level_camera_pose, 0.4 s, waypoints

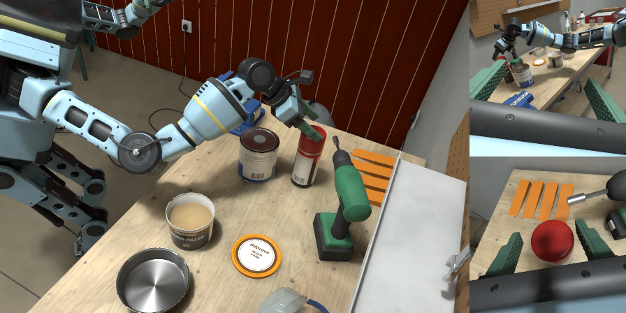R 230 563 744, 77 64 -2, -5 2 -100, 74. L -185 437 1175, 22 7 -97, -90 40 -17, 110. Camera 1658, 4 67 74, 100 -5 0
R557641436577564498495502400074 L454609544522507403410540483110

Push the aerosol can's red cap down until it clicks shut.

R557640436
